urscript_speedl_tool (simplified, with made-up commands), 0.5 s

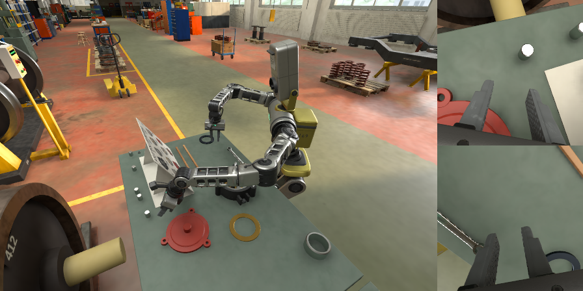R -18 650 989, 0 100 0, -100 0 8, 28. L -230 690 528, -51 86 2, 2 -1 100, 40. Base. Camera 774, 0 58 82, 100 0 0

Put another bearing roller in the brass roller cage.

right: speedl(in_tool([0.000, 0.000, 0.000, 0.00, 0.00, 0.00]), a=5)
right: rq_move(190)
left: speedl(in_tool([0.098, 0.031, 0.067, 0.00, 0.00, 0.00]), a=5)
left: rq_move(162)
set_base([0.000, 0.000, 0.000])
